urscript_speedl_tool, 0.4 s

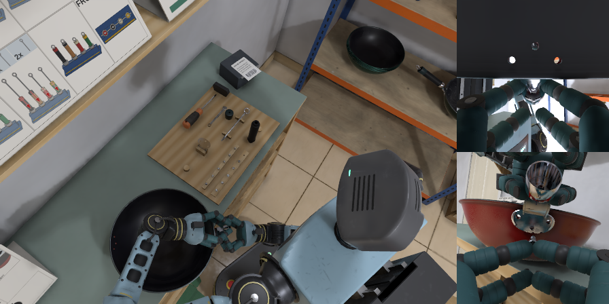R 56 1052 251, -94 -31 -11, -6 -16 98, 0, tips 19 -8 109, 19 8 109, -19 6 110, -19 -7 114. L 73 971 248, 90 42 13, -15 0 99, 16, tips 19 17 132, 19 -16 131, -19 -11 131, -19 11 131. Base. Camera 1090, 8 88 46, 100 -9 0

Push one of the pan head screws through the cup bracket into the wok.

speedl(in_tool([0.000, 0.000, 0.000, 0.00, 0.00, 0.00]), a=5) # right
rq_move(255) # right
set_thumb([0.000, 0.000, 0.000]) # right
set_index([0.000, 0.000, 0.000]) # right
set_middle([0.000, 0.000, 0.000]) # right
set_ring([0.000, 0.000, 0.000]) # right
speedl(in_tool([0.000, 0.001, -0.009, 0.03, -0.03, 0.04]), a=5) # left
rq_move(251) # left
set_thumb([0.000, 0.000, 0.000]) # left
set_index([0.000, 0.000, 0.000]) # left
set_middle([0.000, 0.000, 0.000]) # left
set_ring([0.000, 0.000, 0.000]) # left
set_base([0.000, 0.000, 0.000])
